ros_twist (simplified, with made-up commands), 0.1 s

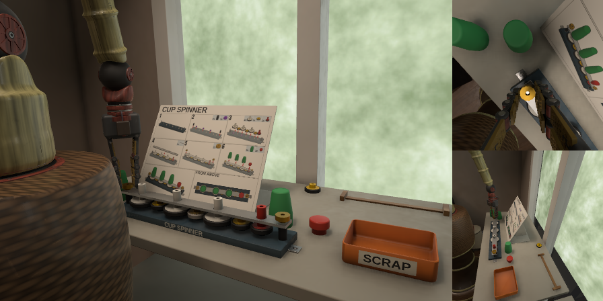R 408 55 85, 0 0 -100, 68 -73 0, 27. Camera -302 -488 338, 92 33 -21, 33 -94 -4

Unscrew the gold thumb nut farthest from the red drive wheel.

twist: {linear: {x: 0.000, y: 0.000, z: 0.000}, angular: {x: 0.00, y: 0.00, z: 1.05}}
gripper: {position: 0.022}
